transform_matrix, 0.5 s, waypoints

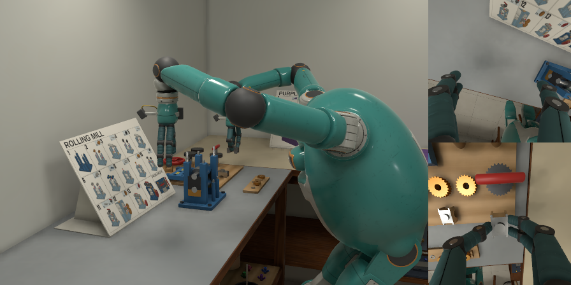R 382 -439 900, 0 -4 -100, -27 -96 4, 22, tips 0 -20 145, 12 19 146, -12 19 146. L 536 229 1030, 0 0 -100, 0 -100 0, 126, tips 0 75 145, 12 -74 147, -12 -74 147. Base. Camera 313 1592 1369, 7 -97 -22, -100 -7 -1
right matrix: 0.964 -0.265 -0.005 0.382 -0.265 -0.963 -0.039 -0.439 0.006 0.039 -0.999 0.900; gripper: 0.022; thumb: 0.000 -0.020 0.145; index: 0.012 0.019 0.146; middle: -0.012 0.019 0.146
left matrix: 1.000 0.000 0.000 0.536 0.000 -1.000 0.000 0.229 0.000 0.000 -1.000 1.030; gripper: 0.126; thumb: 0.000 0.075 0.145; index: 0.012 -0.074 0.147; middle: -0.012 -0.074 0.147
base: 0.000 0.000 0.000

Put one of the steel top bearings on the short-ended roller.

right matrix: 0.965 -0.263 -0.009 0.422 -0.264 -0.964 -0.039 -0.270 0.001 0.040 -0.999 0.975; gripper: 0.007; thumb: 0.000 0.005 0.133; index: 0.012 -0.001 0.139; middle: -0.012 -0.001 0.138
left matrix: 1.000 0.000 0.000 0.536 0.000 -1.000 0.000 0.230 0.000 0.000 -1.000 1.029
